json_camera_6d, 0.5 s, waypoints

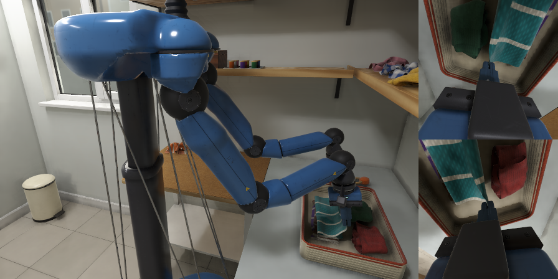R 472 281 868, 21 94 27, 92 -10 -39, 3. L 553 200 1083, 21 94 27, -92 10 38, 2. Base. Camera 1460, -2 -94 -35
{"right": {"position": [0.472, 0.281, 0.868], "rotation": [0.339, -0.331, 0.881, 0.917, -0.096, -0.388], "gripper": 0.003}, "left": {"position": [0.553, 0.200, 1.083], "rotation": [-0.334, 0.329, -0.883, -0.919, 0.096, 0.383], "gripper": 0.002}, "base": [0.000, 0.000, 0.000]}

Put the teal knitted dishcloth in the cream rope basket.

{"right": {"position": [0.468, 0.291, 0.874], "rotation": [0.339, -0.334, 0.880, 0.918, -0.087, -0.387], "gripper": 0.005}, "left": {"position": [0.549, 0.212, 1.089], "rotation": [-0.333, 0.335, -0.881, -0.921, 0.085, 0.380], "gripper": 0.000}, "base": [0.000, 0.000, 0.000]}
